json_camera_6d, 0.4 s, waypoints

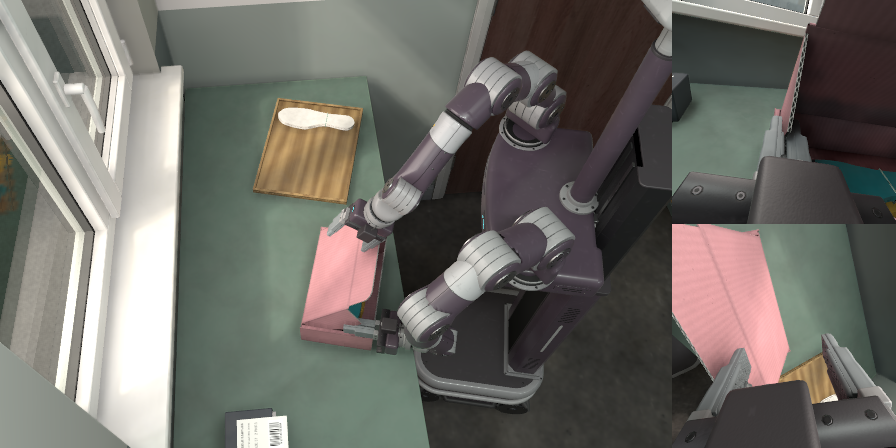R 30 30 1443, -46 40 80, -87 -41 -29, 80. L 31 244 1518, -98 -13 12, 18 -83 53, 6. Base. Camera 1541, 0 -52 -85
{"right": {"position": [0.030, 0.030, 1.443], "rotation": [-0.210, 0.822, -0.529, -0.865, -0.408, -0.291], "gripper": 0.080}, "left": {"position": [0.031, 0.244, 1.518], "rotation": [-0.032, -0.542, -0.840, 0.178, -0.830, 0.529], "gripper": 0.006}, "base": [0.000, 0.000, 0.000]}

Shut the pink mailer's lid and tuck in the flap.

{"right": {"position": [0.049, 0.071, 1.445], "rotation": [-0.150, 0.846, -0.511, -0.899, -0.332, -0.286], "gripper": 0.080}, "left": {"position": [0.031, 0.245, 1.519], "rotation": [-0.033, -0.542, -0.840, 0.179, -0.830, 0.528], "gripper": 0.006}, "base": [0.000, 0.000, 0.000]}
